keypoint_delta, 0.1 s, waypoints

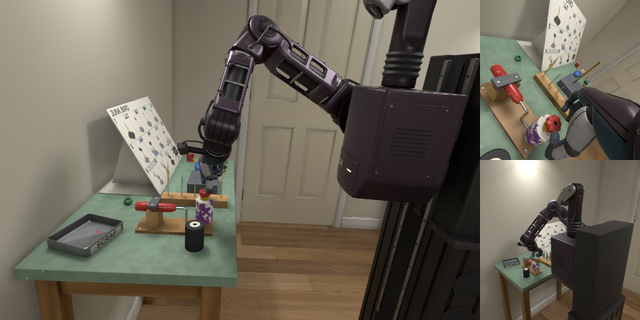R -66 286 647, 0 100 0, -27 0 96, 24, tips 13 14 90, 13 65 92, 5 37 62, -8 34 56, -18 32 50. Base. Camera 400, 2 30 95, 100 -7 0

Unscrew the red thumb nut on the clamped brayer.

R500518500503499496496499504t500500501i500500500m500500501r500501500l500500500 B500500500
